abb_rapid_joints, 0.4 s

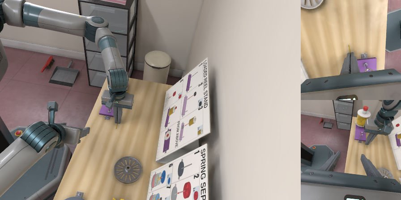R joints 64 72 -62 130 -76 59 -29, 471 -215 940, 12 66 -74, 98 -18 0, 81. L joints 81 6 -89 80 -99 88 -24, 618 -70 812, 0 0 -100, -99 16 0, 2. Torso joints 637. Base. Camera 667 -726 1668, 9 68 -73, 99 -2 10
T_ROB_R: MoveAbsJ [63.8,72.5,-62.2,129.8,-75.7,58.8,-28.6], vmax, fine, tool0;
T_ROB_R: g_MoveTo 80.7;
T_ROB_L: MoveAbsJ [80.9,5.6,-88.7,80.3,-99.0,88.5,-24.5], vmax, fine, tool0;
T_ROB_L: g_MoveTo 2.5;
Set_torso [636.8];
Set_base [0.0,0.0,0.0];

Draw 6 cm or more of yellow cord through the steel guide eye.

T_ROB_R: MoveAbsJ [64.0,71.1,-62.4,129.2,-76.1,59.1,-28.4], vmax, fine, tool0;
T_ROB_R: g_MoveTo 72.7;
T_ROB_L: MoveAbsJ [82.7,12.6,-84.5,86.8,-95.1,88.5,-26.0], vmax, fine, tool0;
T_ROB_L: g_MoveTo 0.3;
Set_base [0.0,0.1,0.0];
